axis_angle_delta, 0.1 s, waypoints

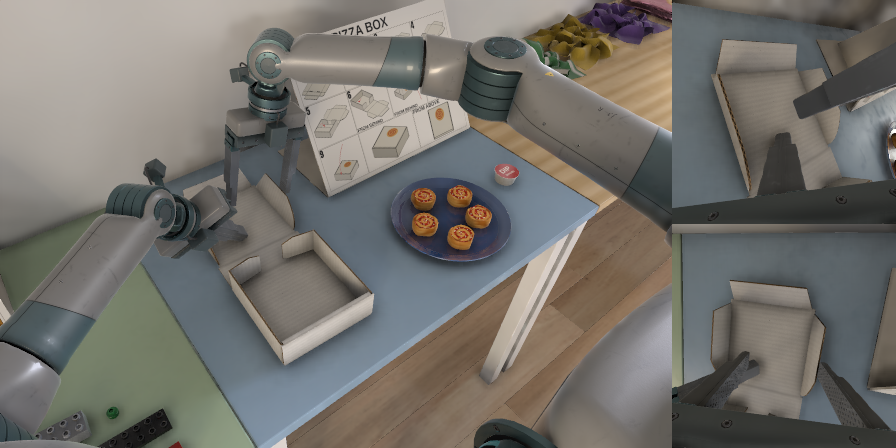R 732 69 804, 0 20 -98, 3 -98 -20, 102. L 696 134 759, 30 -59 -76, -18 -81 56, 0. Base. Camera 71 332 1421, 59 -39 -71, -54 -84 1

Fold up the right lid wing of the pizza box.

right position: -0.1 1.5 0.2; rotation: 1.00 0.10 0.00 8.1; gripper: 10.0
left position: 0.0 -0.1 -1.0; rotation: 0.71 0.71 -0.01 0.8; gripper: 0.0
base: 0.0 0.0 -0.1
